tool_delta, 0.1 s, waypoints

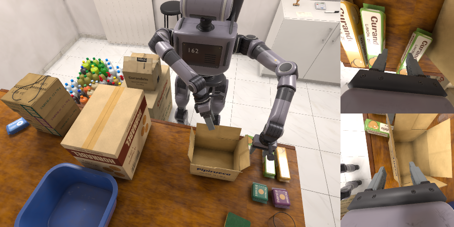R 152 759 518, 34 86 -38, -17 -34 -92, 64. L 388 905 429, -1 100 0, -95 -1 30, 52. Camera 970, -5 79 61, 100 6 0

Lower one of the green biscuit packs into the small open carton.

R499500499 L484516490500500501500
